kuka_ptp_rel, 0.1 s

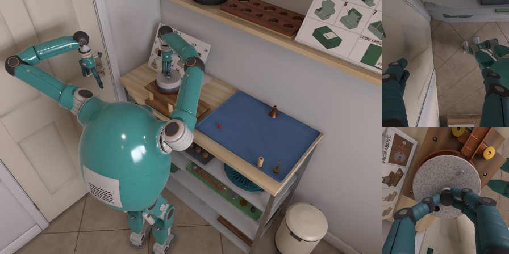R joints 120 19 -86 53 -66 92 41, 505 72 215, 0 0 -100, -95 -31 0, 16, tips 0 -16 144, 12 16 146, -12 17 146. L joints 80 121 -50 131 -57 94 -74, 251 378 239, 0 -1 -100, -35 -94 1, 126, tips 0 75 145, 12 -74 147, -12 -74 147. Torso joints 481. Base. Camera -657 -621 1198, 62 30 -73, 43 -90 0

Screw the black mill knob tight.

R: PTP_REL {A1 0.48, A2 0.34, A3 -1.07, A4 0.61, A5 0.93, A6 -0.75, A7 12.19}
R: GRIP(1.3)
